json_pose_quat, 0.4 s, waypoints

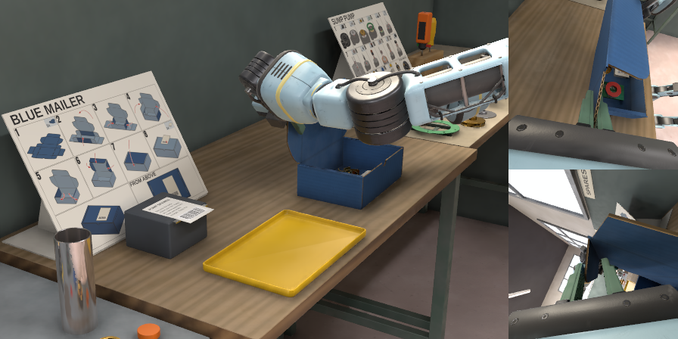R 557 -30 981, 45 84 32, 56 2 -83, 29. L 594 187 943, 1 -72 -70, -100 -1 0, 2. Base. Camera -187 1602 1436, 50 -79 -34, -85 -53 0
{"right": {"position": [0.557, -0.030, 0.981], "rotation": [0.714, -0.583, -0.005, -0.388], "gripper": 0.029}, "left": {"position": [0.594, 0.187, 0.943], "rotation": [0.274, 0.653, -0.650, 0.277], "gripper": 0.002}, "base": [0.000, 0.000, 0.000]}

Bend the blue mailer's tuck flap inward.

{"right": {"position": [0.537, -0.079, 0.966], "rotation": [0.698, -0.598, -0.056, -0.390], "gripper": 0.050}, "left": {"rotation": [0.276, 0.653, -0.649, 0.276], "gripper": 0.000}}
